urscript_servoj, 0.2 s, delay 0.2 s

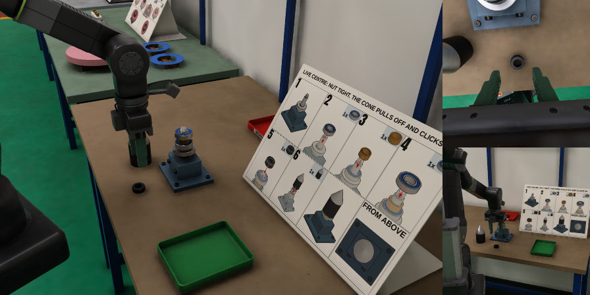R joints 24 14 109 0 57 -1, 337 -197 92, 1 0 -100, -39 -92 0, 46. Torso joints 391. Base. Camera -135 -875 595, 63 58 -51, 68 -74 0
servoj([0.4238, 0.2417, 1.8958, -0.0001, 0.9955, -0.0248])
rq_move(147)
set_torso([0.391])
set_base([0.000, 0.000, 0.0000])

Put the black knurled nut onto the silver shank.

servoj([0.4298, 0.3187, 1.9812, -0.0016, 0.8345, -0.0298])
set_base([0.000, 0.000, -0.0006])
